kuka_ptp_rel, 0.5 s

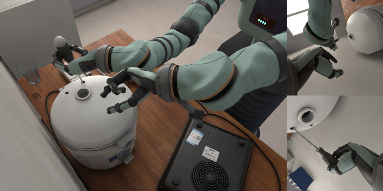R joints 78 2 6 50 -40 -90 -7, 710 -266 390, 2 -100 -8, 99 3 -14, 23, tips 11 20 104, 19 56 105, 5 56 105. L joints 127 24 -137 47 37 37 18, 724 -45 427, 85 -25 -47, 28 96 0, 15, tips 13 -20 104, 13 -59 105, 5 -37 62. Torso joints 243. Camera 834 185 778, -39 -45 -80, -76 65 1

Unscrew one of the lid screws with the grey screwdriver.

R: PTP_REL {A1 -14.83, A2 1.60, A3 -2.08, A4 29.35, A5 15.99, A6 11.17, A7 -23.42}
R: GRIP(8.5)
R: SET_thumb({thumb_x 1.7, thumb_y 0.0, thumb_z -0.1})
L: PTP_REL {A1 -0.24, A2 -0.22, A3 -0.15, A4 -0.57, A5 -0.15, A6 0.32, A7 0.16}
L: GRIP(15.1)
